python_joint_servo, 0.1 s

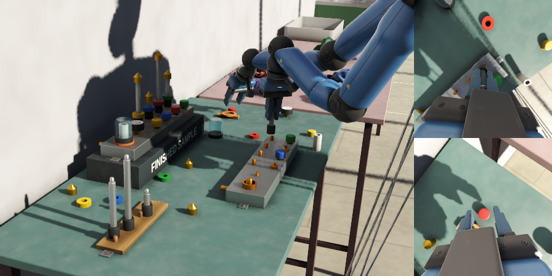R joints 18 37 49 -14 -57 28, 701 -469 50, 40 -34 -85, -66 -75 -1, 46. L joints -41 25 88 2 -105 -12, 469 -137 122, 8 -11 -99, -80 -59 0, 14. Torso joints 725. Base. Camera 109 1485 655, 31 -88 -35, -94 -35 3
right.servo_j([0.317, 0.641, 0.858, -0.247, -0.995, 0.492])
right.gripper.move(0.046)
left.servo_j([-0.724, 0.434, 1.532, 0.029, -1.828, -0.202])
left.gripper.move(0.014)
torso.move(0.725)
base.move(0.000, 0.000, 0.000)

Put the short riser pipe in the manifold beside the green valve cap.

right.servo_j([0.319, 0.662, 0.806, -0.257, -0.958, 0.503])
left.servo_j([-0.735, 0.436, 1.522, 0.031, -1.816, -0.189])
left.gripper.move(0.000)
